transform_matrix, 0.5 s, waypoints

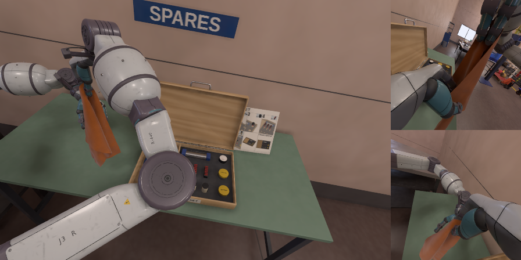R 627 59 518, -8 1 -100, 17 99 0, 0, tips 20 51 154, 30 63 155, 8 61 154. L 615 94 335, -64 -52 -56, -63 78 1, 23, tips 22 -35 153, 30 -79 155, 6 -79 155. Base. Camera 296 -562 928, 67 31 -67, 52 -84 13
right matrix: -0.982 0.167 -0.084 0.627 0.167 0.986 0.012 0.059 0.085 -0.003 -0.996 0.518; gripper: 0.000; thumb: 0.020 0.051 0.154; index: 0.030 0.063 0.155; middle: 0.008 0.061 0.154
left matrix: -0.432 -0.632 -0.644 0.615 -0.363 0.775 -0.517 0.094 0.826 0.010 -0.564 0.335; gripper: 0.023; thumb: 0.022 -0.035 0.153; index: 0.030 -0.079 0.155; middle: 0.006 -0.079 0.155
base: 0.000 0.000 0.000

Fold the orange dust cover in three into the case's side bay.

right matrix: -0.983 0.166 -0.084 0.627 0.165 0.986 0.011 0.059 0.085 -0.003 -0.996 0.518; thumb: 0.027 0.092 0.134; index: 0.028 0.036 0.142; middle: 0.007 0.048 0.148
left gripper: 0.006; thumb: 0.021 -0.044 0.153; index: 0.030 -0.069 0.155; middle: 0.006 -0.069 0.155
